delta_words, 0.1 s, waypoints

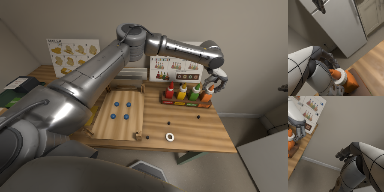R 571 284 233, 0 100 0, 33 0 94, 104, tips 9 -10 133, 25 112 135, 6 113 135, -11 113 131. L 389 399 404, -2 100 0, -99 -2 14, 45, tips 13 -19 134, 26 -81 136, 6 -79 136, -11 -47 60. Base. Camera 531, 0 75 66, 100 0 0

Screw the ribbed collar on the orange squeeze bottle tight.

R right 1 down 1m500500500 L near 2 ccw 42 tipright 1 open 1t500500500i500500500m500498499r500503510 B500499500
